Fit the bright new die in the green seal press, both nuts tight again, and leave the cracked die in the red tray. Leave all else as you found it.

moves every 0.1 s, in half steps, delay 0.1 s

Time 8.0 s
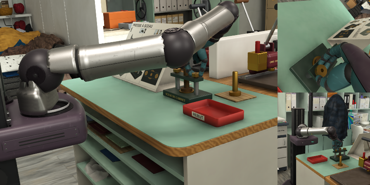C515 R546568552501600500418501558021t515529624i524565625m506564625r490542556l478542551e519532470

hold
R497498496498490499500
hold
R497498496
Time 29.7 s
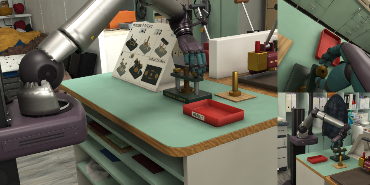C515 R547568552501600501531501405031t515524624i523570626m506570626r490540566l479539559e492488504

hold
hold
R499498497499498502500t500505500i500495500m500494500
R499498497500494500500
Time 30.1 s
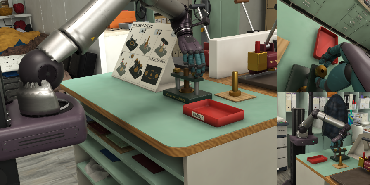C515 R546568552501600501526500404031t515524624i523570626m506570626r490540566l479539559e493490505

R499498497500484500500t500505500i500494500m500494500
R499498497500470500500t500499500i500494500m500499499
R499498497500434500500t500506498i500497499m500496498e486462460
R499500497500398500500t501517495i499493497m500491496r500501498l500500498
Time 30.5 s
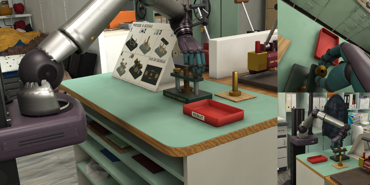C515 R546567552500600500533500405025t515526625i524565626m506566626r490540566l479539559e492488504

R498498499500370500500t502522494i499492497m500489496r500500497
R497496496500356500500l501500497e468426397
R497498496500350500500t501520494r500500497
R497498496500348500500t501523493i498491497m499489496r500500497l501501498e479450380
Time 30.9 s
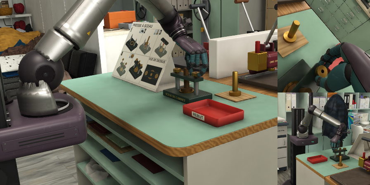C515 R547568552500600500579500439022t516527624i524563625m507565625r490540563l479539557e488479493

R496498498500348500500t501525491i498490496m499488495l500501498
R497498496502350501500t502528490i498489496m499487495r500500497l500500498e507490372
R497498496503358499500l500500498e534520367
R497498496503366499500t501526491r500501497l500501498e566560356
